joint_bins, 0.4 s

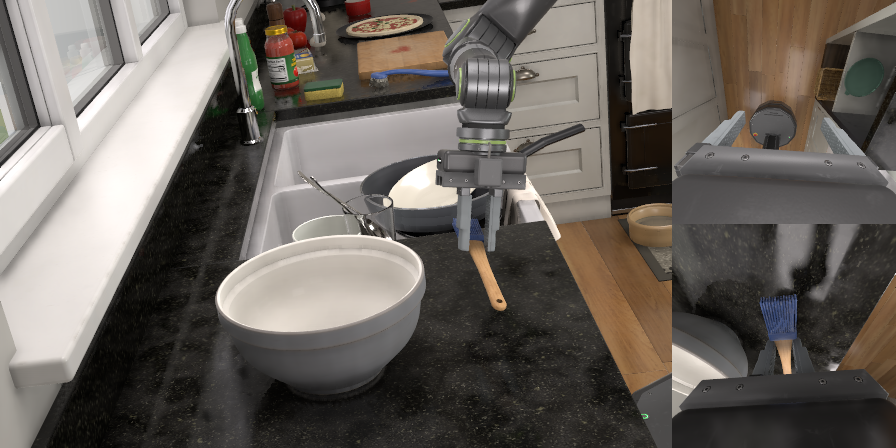R joints 13 50 84 39 -80 -11, 521 -564 97, 29 -18 -94, -12 97 -22, 24. L joints 61 -21 58 -4 -116 29, 596 -68 224, 0 0 -100, 0 -100 0, 110. Torso joints 903. Camera 1678 -660 641, -92 -7 -39, -1 99 -15

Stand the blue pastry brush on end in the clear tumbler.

104 173 184 133 72 80 3 128 128 127 128 128 128 255 128
